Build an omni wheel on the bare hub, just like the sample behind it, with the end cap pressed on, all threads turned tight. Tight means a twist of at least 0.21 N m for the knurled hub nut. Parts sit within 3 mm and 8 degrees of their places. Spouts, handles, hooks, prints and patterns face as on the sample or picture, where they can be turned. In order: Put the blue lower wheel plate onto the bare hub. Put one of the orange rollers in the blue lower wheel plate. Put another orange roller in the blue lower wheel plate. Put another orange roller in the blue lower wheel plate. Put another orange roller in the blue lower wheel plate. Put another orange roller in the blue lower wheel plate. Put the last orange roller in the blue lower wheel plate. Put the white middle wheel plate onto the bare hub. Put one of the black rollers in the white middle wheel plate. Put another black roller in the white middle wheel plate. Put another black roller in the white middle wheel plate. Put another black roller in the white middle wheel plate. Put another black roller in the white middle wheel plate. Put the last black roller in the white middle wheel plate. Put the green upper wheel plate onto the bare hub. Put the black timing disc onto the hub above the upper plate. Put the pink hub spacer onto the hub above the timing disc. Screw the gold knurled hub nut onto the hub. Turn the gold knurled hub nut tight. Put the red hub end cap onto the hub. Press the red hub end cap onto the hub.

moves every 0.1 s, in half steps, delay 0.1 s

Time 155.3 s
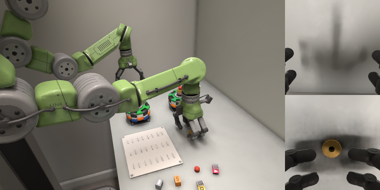C531 R529623384500600500540500408040t518472630i518528631m482527630r482473630e462553346 L470608472500600500403500476114t518565647i518435647m482435647r482565646e410561426

hold
R500514498
R500528498
R498524498
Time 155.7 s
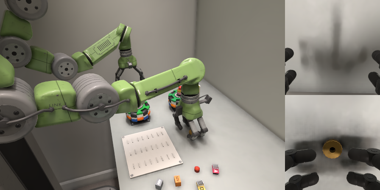C531 R529625384500600499540499408040t518472630i518528631m482527630r482473630e463554346 L470608472500600500403500476114t518565647i518435647m482435647r482565646e410561426

R498514498
hold
hold
Rm500501501
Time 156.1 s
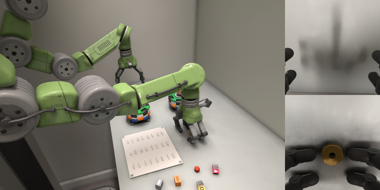C531 R529628384501600500540500408040t518472630i518528630m482527630r482473630e463555346 L470608472500600500403500476114t518565647i518435647m482435647r482565646e410561426

Rt500501501i500500501r500499501
Rt500504501i500498501m500498501r500502501
Rt500510501i500492501m500492501r500508501
Rt500509500i500491500m500491500
Rt500500499i500497499m500497499r500503499
